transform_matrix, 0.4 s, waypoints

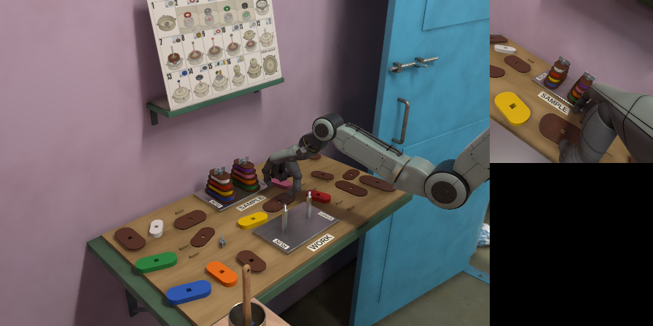R 690 253 60, -4 15 -99, 97 23 -1, 39, tips 19 16 141, 19 97 142, 8 52 90, -14 48 80. Base. Camera -264 983 777, 75 -47 -46, -54 -84 -2
matrix: -0.226 0.973 -0.041 0.690 0.962 0.229 0.147 0.253 0.152 -0.006 -0.988 0.060; gripper: 0.039; thumb: 0.019 0.016 0.141; index: 0.019 0.097 0.142; middle: 0.008 0.052 0.090; ring: -0.014 0.048 0.080
base: 0.000 0.000 0.000

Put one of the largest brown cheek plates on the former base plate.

matrix: -0.225 0.973 -0.041 0.692 0.962 0.229 0.147 0.253 0.152 -0.006 -0.988 0.039; gripper: 0.041; thumb: 0.020 0.015 0.141; index: 0.020 0.097 0.142; middle: 0.008 0.052 0.089
